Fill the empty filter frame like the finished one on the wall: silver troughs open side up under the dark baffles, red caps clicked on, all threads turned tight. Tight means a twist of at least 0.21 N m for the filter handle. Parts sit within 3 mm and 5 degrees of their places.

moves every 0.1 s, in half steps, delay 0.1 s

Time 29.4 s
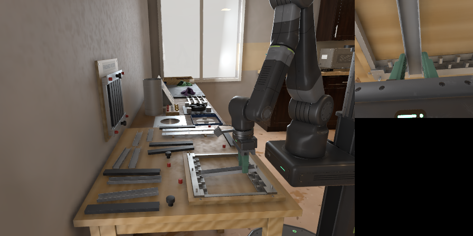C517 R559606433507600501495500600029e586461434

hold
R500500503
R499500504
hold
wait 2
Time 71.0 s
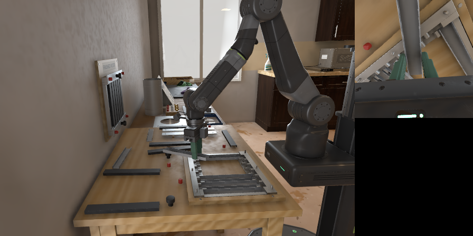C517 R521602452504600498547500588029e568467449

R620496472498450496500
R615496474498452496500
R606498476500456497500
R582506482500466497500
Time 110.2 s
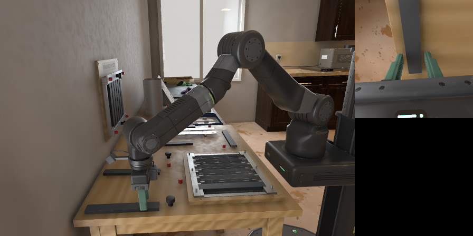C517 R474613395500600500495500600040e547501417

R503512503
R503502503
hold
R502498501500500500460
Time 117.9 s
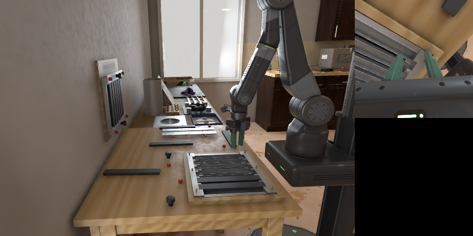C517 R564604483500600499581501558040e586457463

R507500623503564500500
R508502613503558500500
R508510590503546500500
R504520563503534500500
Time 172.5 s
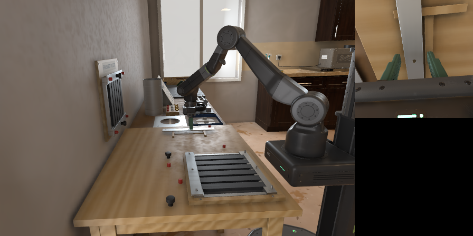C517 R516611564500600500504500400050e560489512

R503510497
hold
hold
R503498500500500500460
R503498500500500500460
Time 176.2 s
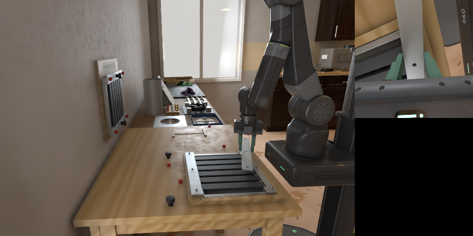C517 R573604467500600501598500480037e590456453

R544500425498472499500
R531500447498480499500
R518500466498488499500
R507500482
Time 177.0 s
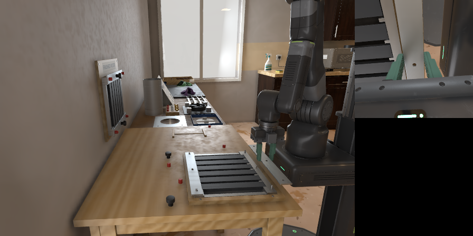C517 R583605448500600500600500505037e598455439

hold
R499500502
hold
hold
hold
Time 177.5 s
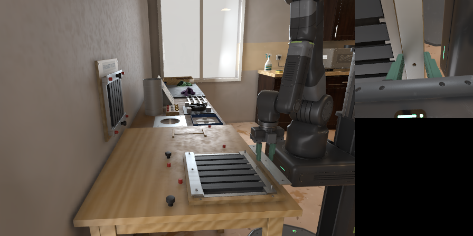C517 R583605449500600500600500504037e598455439

R487500500500498500500
R472502500
R463506501
R460508498
R473514498
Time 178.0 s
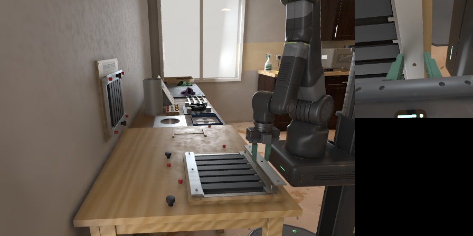C517 R578606448500600500600500505037e594456440

R492520501
R499520502
R502518501
R502510501
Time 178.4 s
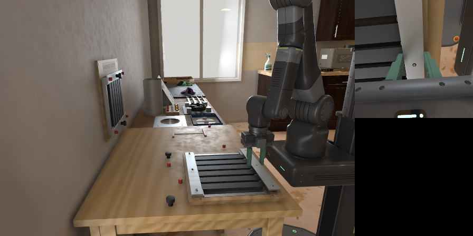C517 R574610448500600500600500505037e586460436

hold
hold
hold
hold
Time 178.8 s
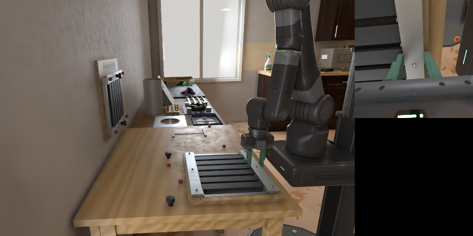C517 R574611448500600500600500505037e584461435

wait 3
R502500501499500502510
R502500501499500502509
R502500501500500500500
hold
hold
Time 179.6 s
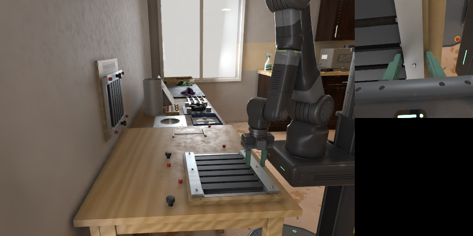C517 R574611448500600500600500505047e584461435

hold
hold
hold
R502488501
R502476501
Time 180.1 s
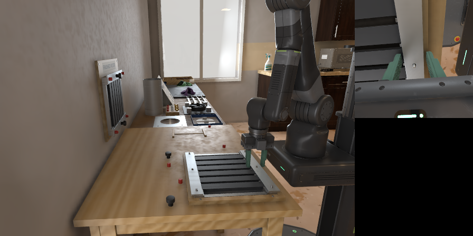C517 R574611448500600500600500505046e584461435

R501470508
R497470519
R488482539
R479498560500500500481
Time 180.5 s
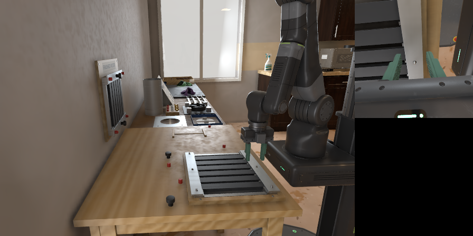C517 R574605451500600500600500506046e593456442

R469506584
R464508603
R462510614
R463510617
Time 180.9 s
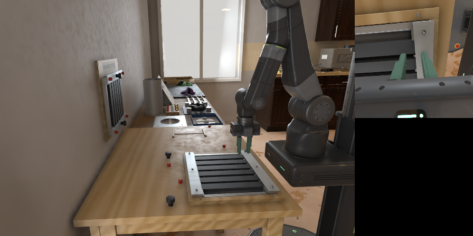C517 R567606471500600499600500505027e586457455

R461510616
R463510610
R469508597
R475506578
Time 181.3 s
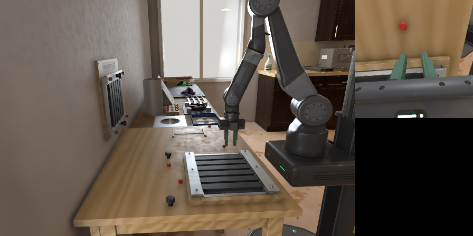C517 R558608495500600499600500505027e578461472

R482506553
R490504531
R496500515
hold
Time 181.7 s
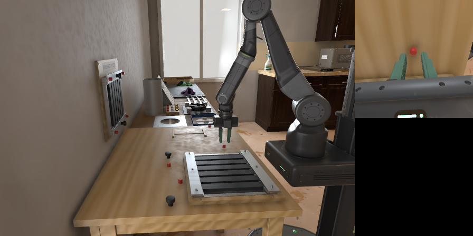C517 R555609505500600499600500505027e576464481

hold
R501500498
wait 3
R503500497
hold
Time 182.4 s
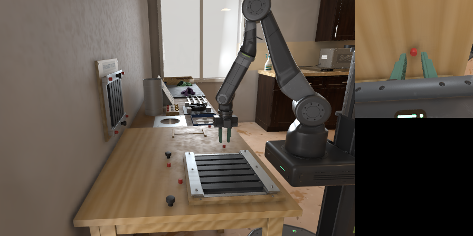C517 R555609506500600500600500505027e576464481

R501498498
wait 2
R500512500
R500524500
R502530501
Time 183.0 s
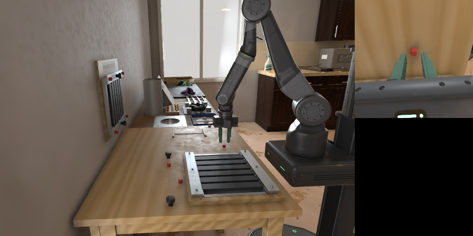C517 R555610506500600500600500505027e575464481

R503526500
R501516498
R501504498
hold
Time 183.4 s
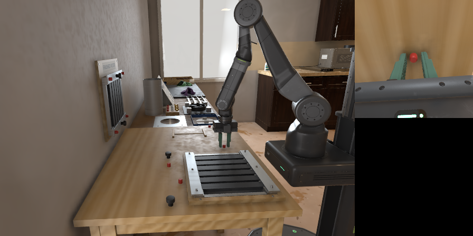C517 R555616506500600500600500505027e569468483

R501498498500500500473
hold
hold
hold
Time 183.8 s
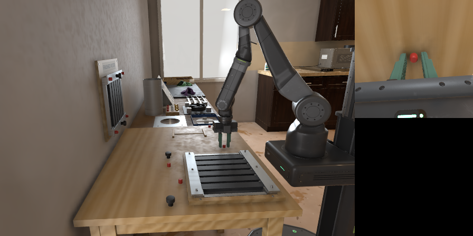C517 R555616506500600500600500505022e569468483

hold
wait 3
R503488500
R503474500
R505456494
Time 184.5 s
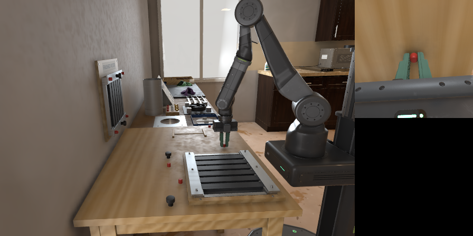C517 R555614506500600500600500505014e570468483

R510446485
R522454467
R535472446
R547486425
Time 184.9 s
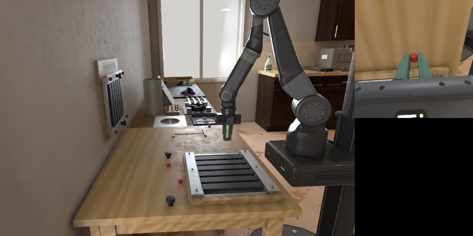C517 R558604501500600500600500505014e581460477

R556494414
R555498418
R545500431
R531500453
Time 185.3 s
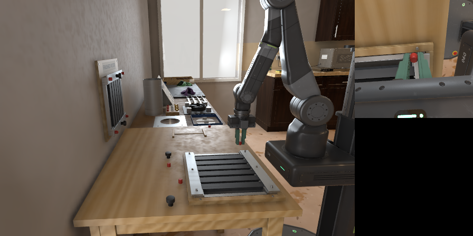C517 R570603483500600501600500505014e588456466

R517500473
R507500488
hold
hold
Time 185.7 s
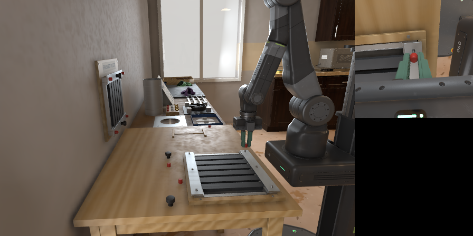C517 R573603478500600500600500505014e591455462

hold
hold
R501512498
R501522498
R500526500
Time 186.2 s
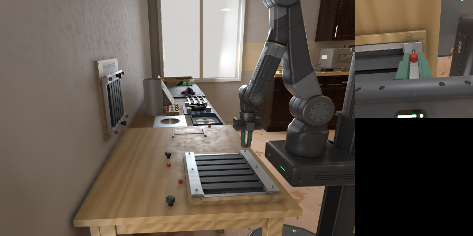C517 R573604478500600500600500505014e589456462

R500524500
R500522500
R501518498
R503514500
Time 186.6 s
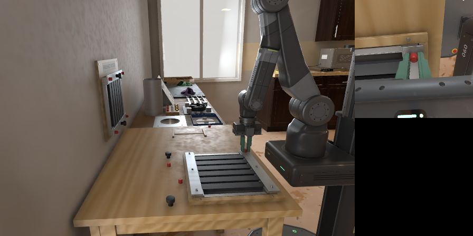C517 R573609478500600500600500506014e580460462

hold
hold
hold
R503502500
R503496500
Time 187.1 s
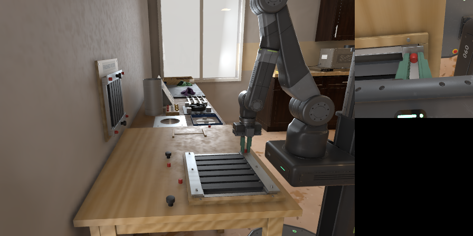C517 R573610478499600500600501506014e579460462

R503494500
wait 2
R501496498500500500512
R501500498
hold
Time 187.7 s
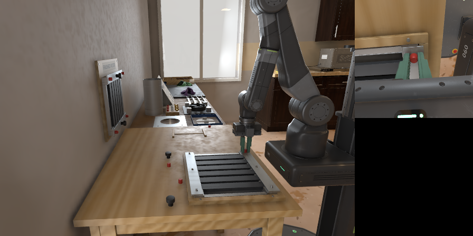C517 R573610478500600500600500506014e579460462

hold
hold
hold
hold
R500488500
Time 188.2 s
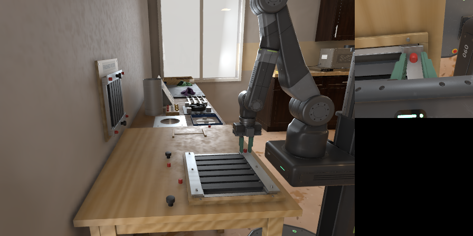C517 R573610478500600500600500506026e579460461

R500478500
R497470497
R485468496
R464480491
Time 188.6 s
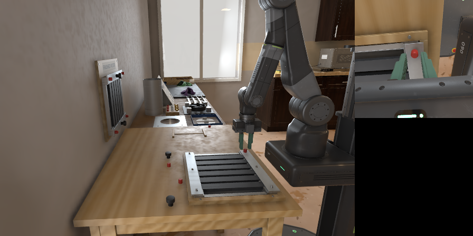C517 R572605477500600500600500506026e586457461

R441498487
R413506482
R396508478
R390508476
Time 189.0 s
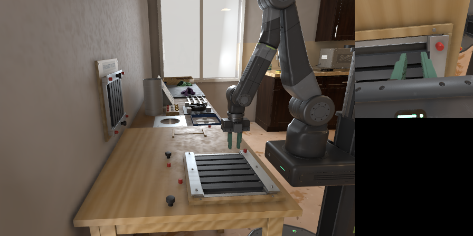C517 R556604474500600500600500506026e585457460

R385508475
R383508475
R384508477
R384508477
